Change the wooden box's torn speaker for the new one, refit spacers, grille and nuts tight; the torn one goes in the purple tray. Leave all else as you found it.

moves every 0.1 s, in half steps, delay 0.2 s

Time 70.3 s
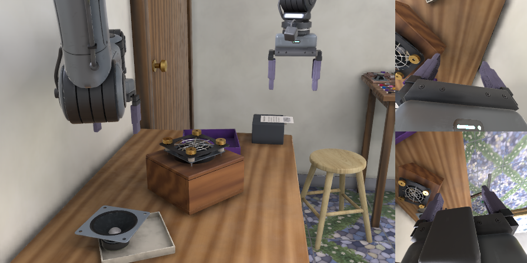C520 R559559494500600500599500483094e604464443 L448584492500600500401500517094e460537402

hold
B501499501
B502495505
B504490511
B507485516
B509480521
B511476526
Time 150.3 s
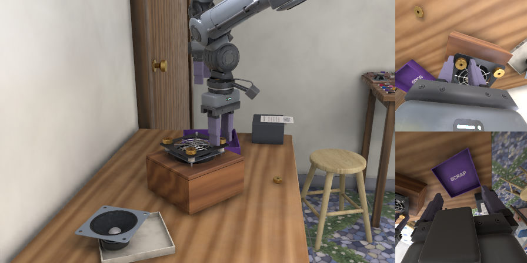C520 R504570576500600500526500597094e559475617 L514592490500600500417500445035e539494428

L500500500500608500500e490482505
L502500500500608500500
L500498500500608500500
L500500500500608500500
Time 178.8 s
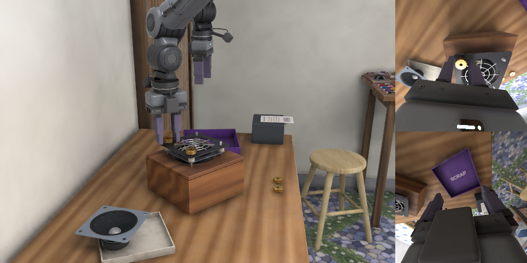C520 R504570576500600500526500597094e559475617 L480592493500600500597500523035e524477455

L500500500500608500500
L500500500500606500465
L500498500500594500500
L500500500500576500500
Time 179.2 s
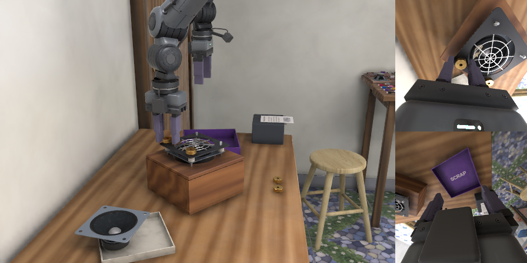C520 R504570576500600500526500597094e559475617 L480592493500600500583500444035e523473457

L500500500500546500500
L500500500500510500500
L500500500500468500500
L500500500500434500500
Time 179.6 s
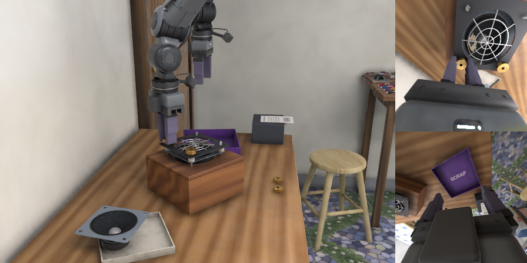C520 R504570576500600500526500597094e559475617 L480592493500600500558500418023e523471459

L500500500500412500500
L500500500500398500500
L500500500500394500500
L500500500500392500500
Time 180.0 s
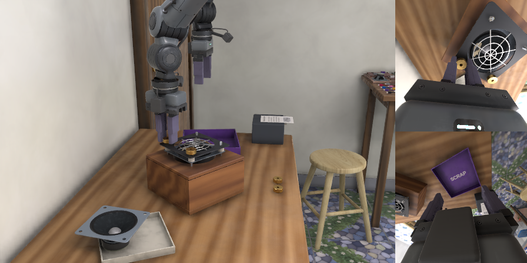C520 R504570576500600500526500597094e559475617 L480592493500600500595500469023e524475456

L500500500500392500500
L500500500500392500500
L500500500500392500500
L500500500500392500500
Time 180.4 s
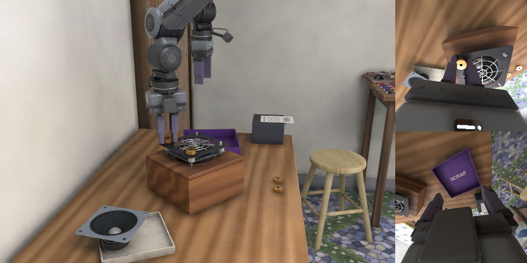C520 R504570577500600500526500597094e559475617 L480592493500600500587500549023e525481453

L500500500500392500500
L500500500500392500500
L500500500500392500500
L500500500500392500500e506516494
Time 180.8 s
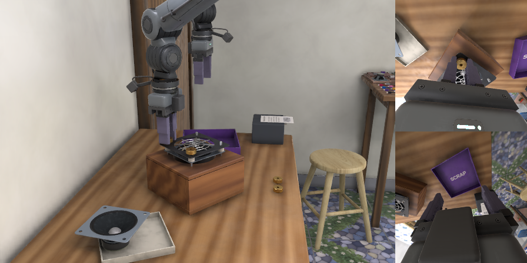C520 R504570577500600500526500597094e559475617 L480592493500600500522500598023e527487451

L500500500500392500500
L500500500500392500500
L500500500500392500500
L500500500500392500500
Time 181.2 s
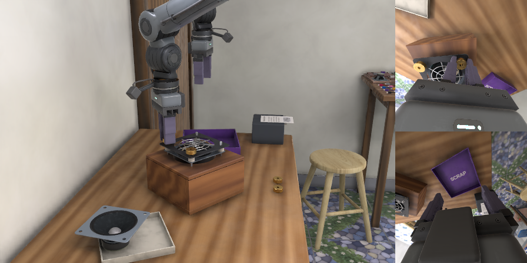C520 R504570576500600500526500597094e559475617 L480592493500600500443500582023e528491449

L500500500500392500500
L500500502500392500500
L500500502500392500500
L500500502500392500500e504514502
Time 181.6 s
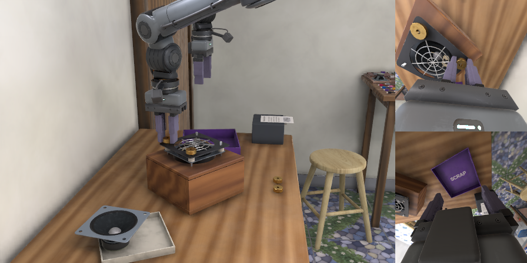C520 R504570576500600500526500597094e559475617 L480592493500600500401500513023e530496449

L500500502500392500500
L500500500500392500500
L500500500500392500500
L500500502500392500500
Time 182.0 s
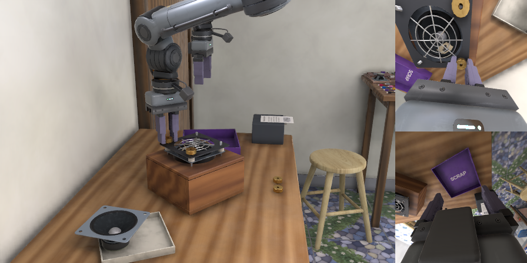C520 R504570576500600500526500597094e559475617 L480592493500600500424500435023e532500449

L500500502500392500500
L500500502500392500500e502502500
L500500502502392500500
L500500500502394500512
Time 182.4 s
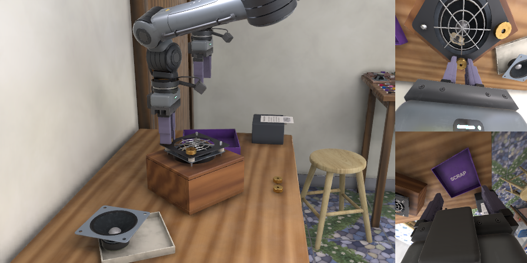C520 R504570576500600500526500597094e559475617 L480592493500600500497500400023e533502449

L500500500500404500500
L500500502500422500500
L500500502502456500500
L500500502500486500500
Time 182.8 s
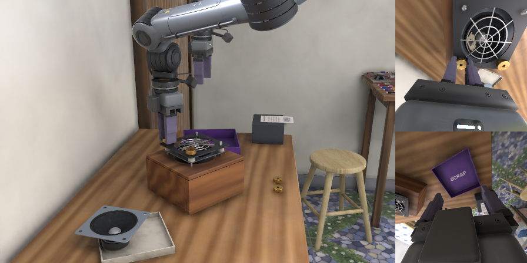C520 R504570576500600500526500597094e559475617 L480592493500600500564500423023e535505450

L500500500500498500500
hold
L500500498
hold
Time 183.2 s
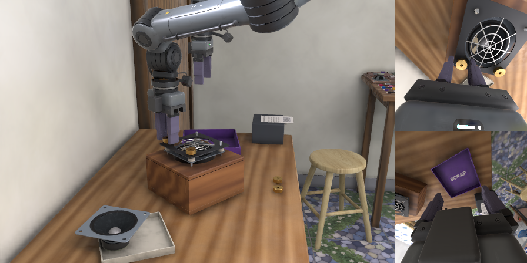C520 R504570577500600500526500597094e559475617 L480592494500600500569500427035e535506450

hold
L500500500500532500500e494488498
L500500500500566500500
L498498500500588500500
L500500500500600500500
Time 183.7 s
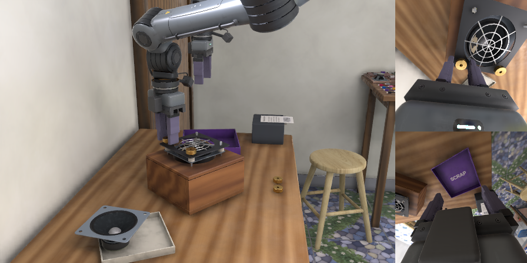C520 R504570577500600500526500597094e559475617 L480592494500600500555500416035e534504449

L500500500500606500500
L500500500500608500500
L500500500500608500500
L500500500500608500500
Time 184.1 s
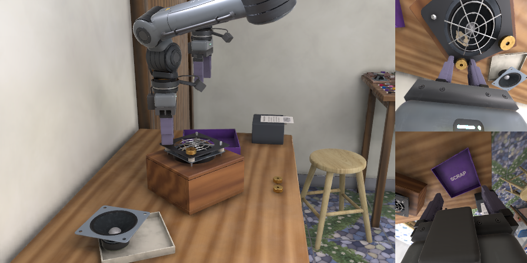C520 R504570576500600500526500597094e559475617 L480592493500600500481500402035e532501449

L500500500500608500500e490476499
L500500500500608500500
L500500498500608500500
L500500498500608500500
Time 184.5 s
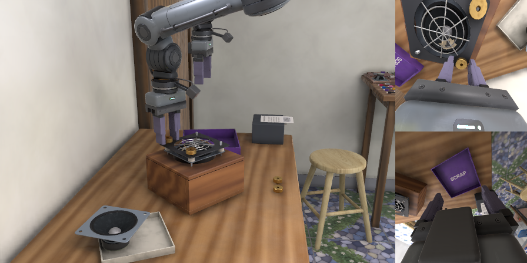C520 R504570576500600500526500597094e559475617 L480592493500600500414500448035e530496449

L500500500500608500500
L500500502500608500500
L500500500500608500500
L500500500500608500500e492474503
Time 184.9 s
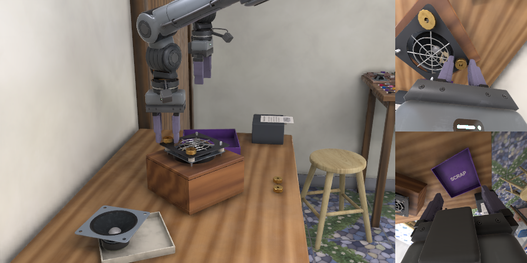C520 R504570576500600500526500597094e559475617 L480592493500600500404500528035e529492449

L500500500500608500500
L500498500500608500500
L500500500500608500500
L500500500500608500500
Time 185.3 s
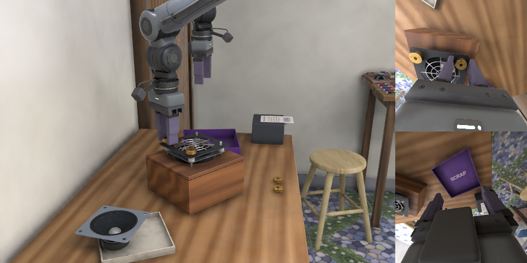C520 R504570577500600500526500597094e559475617 L480592493500600500457500590035e527487450

L500500500500608500500
L500500500500608500500
L500500500500608500500e491472511
L500500500500604500465
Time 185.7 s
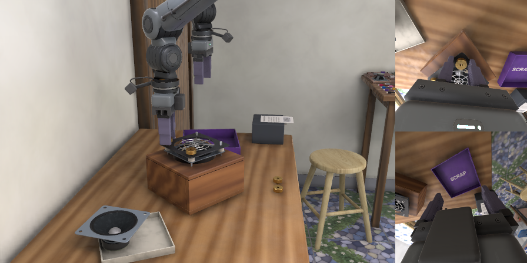C520 R504570576500600500526500597094e559475617 L480592493500600499538501593035e526483452

L500498500500592500500
L500500500500574498500
L500500500500544498500
L500500500500510500500
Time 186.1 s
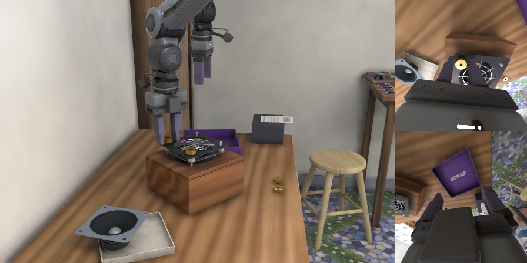C520 R504570576500600500526500597094e559475617 L480592493500600500591500542028e524478454

L500500500500470500500
L500500500500436500500
L500500500500414500500
L500500500500398500500
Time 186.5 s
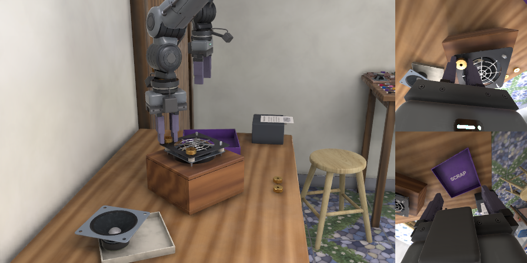C520 R504570576500600500526500597094e559475617 L480592493500600500589500546025e524479454

L500500500500392500500
L500500500500392500500
L500500500500392500500e507518492
L500500500500394500500
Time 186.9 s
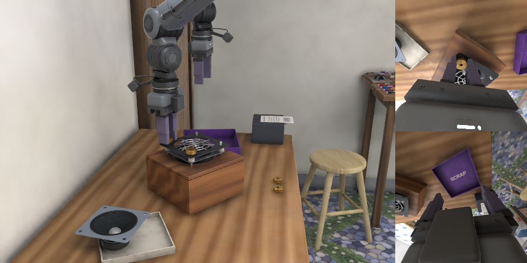C520 R504570576500600500526500597094e559475617 L480592493500600500531500595025e526485451

L500500500500394500500
L500500500500392500500
L500500500500390500500
L500500500500392500500
